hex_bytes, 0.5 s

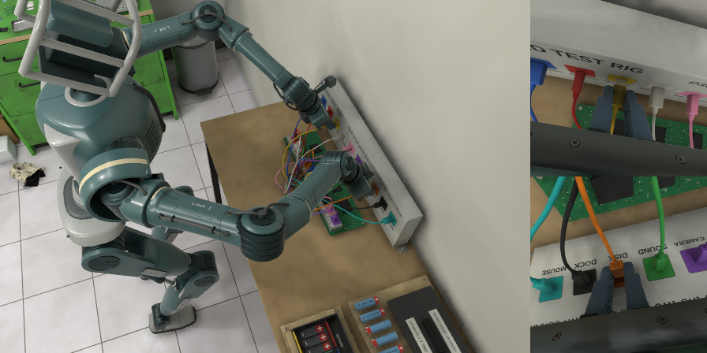R 281 1015 657, 54 82 19, -33 0 94, 15. L 195 1014 892, 54 82 18, 32 0 -95, 15. Base. Camera 1112, 0 82 57, 100 0 0

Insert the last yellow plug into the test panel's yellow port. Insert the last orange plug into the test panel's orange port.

7CB7FC822800800800FFF89F803869800800800FFF7FB801801
